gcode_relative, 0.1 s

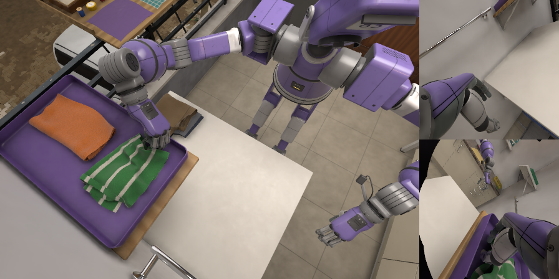R 598 -249 1173, 40 -2 -92, 3 100 0, 13, tips 15 27 125, 15 66 125, 6 44 74, -10 40 66. L 475 321 962, 13 -5 -99, -93 34 -14, 53, tips 15 -13 124, 21 -80 125, 4 -80 126, -13 -81 121. Base. Camera 705 20 1739, -33 -23 -92, -56 83 -1

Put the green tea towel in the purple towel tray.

T1 G91 G1 X0.8 Y-0.3 Z-2.6 A0.0 B-1.5 C0.0 S13.1
